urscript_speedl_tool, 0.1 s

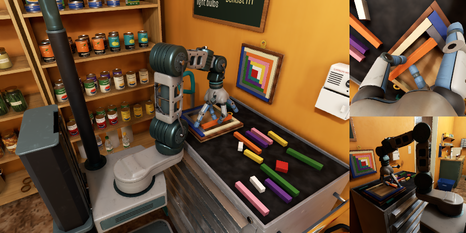R 186 559 851, 9 99 -9, -47 13 87, 15, tips 0 -17 157, 115 0 145, 0 17 157, -115 0 145. Base. Camera 1567, -1 54 84, 100 2 0

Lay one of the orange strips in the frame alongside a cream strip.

speedl(in_tool([0.001, 0.004, 0.049, 0.02, 0.13, -0.02]), a=5)
rq_move(255)
set_thumb([0.000, 0.000, 0.000])
set_index([0.000, 0.000, 0.000])
set_middle([0.000, 0.000, 0.000])
set_ring([0.000, 0.000, 0.000])
set_base([0.000, 0.000, 0.00])
